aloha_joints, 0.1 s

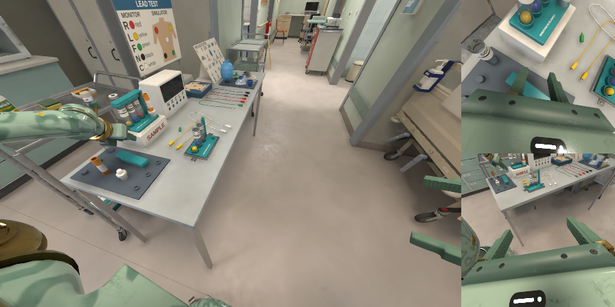R joints 25 44 18 136 -111 100 -61, 416 -215 257, 36 82 -44, 93 -32 17, 110. L joints 52 104 -61 111 68 -46 -108, 462 597 111, 57 30 -77, 45 -89 -1, 41. Torso joints 236. Base. Camera 186 32 493, 66 28 -70, 39 -92 0
[0.903, 1.815, -1.059, 1.939, 1.179, -0.804, -1.889, 0.37, 0.438, 0.775, 0.309, 2.366, -1.934, 1.746, -1.058, 1.00, 0.236, 0.000, 0.000, 0.000]

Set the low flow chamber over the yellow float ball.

[0.931, 1.908, -1.137, 1.853, 1.309, -0.657, -2.108, 0.37, 0.439, 0.776, 0.309, 2.366, -1.934, 1.746, -1.057, 1.00, 0.236, 0.000, 0.000, 0.000]
